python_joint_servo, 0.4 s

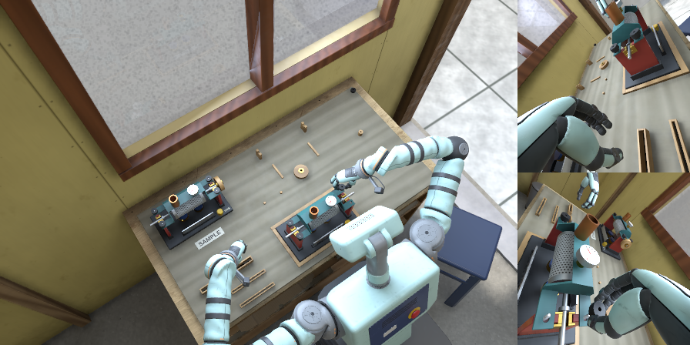R joints 103 84 -44 132 128 -85 53, 438 -126 172, 0 0 -100, 62 79 0, 15, tips 13 26 104, 19 54 105, 6 53 105. L joints 101 119 -65 128 144 -66 -2, 440 292 134, 0 0 -100, -62 79 0, 29, tips 13 -19 104, 20 -60 106, 6 -60 106. Torso joints 87. Base. Camera 45 435 1609, 37 -22 -90, -55 -83 -3
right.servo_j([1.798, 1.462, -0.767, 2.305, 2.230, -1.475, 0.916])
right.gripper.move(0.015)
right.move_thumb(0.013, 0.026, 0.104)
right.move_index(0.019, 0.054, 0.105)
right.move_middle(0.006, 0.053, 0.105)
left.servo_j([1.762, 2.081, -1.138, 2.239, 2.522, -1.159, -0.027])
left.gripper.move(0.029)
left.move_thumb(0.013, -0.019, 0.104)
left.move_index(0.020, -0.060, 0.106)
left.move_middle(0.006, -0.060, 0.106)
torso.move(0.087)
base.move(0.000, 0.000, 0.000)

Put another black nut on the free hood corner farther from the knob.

right.servo_j([1.792, 1.467, -0.765, 2.303, 2.231, -1.473, 0.907])
right.gripper.move(0.000)
right.move_thumb(0.013, 0.036, 0.101)
right.move_index(0.019, 0.048, 0.103)
right.move_middle(0.005, 0.048, 0.103)
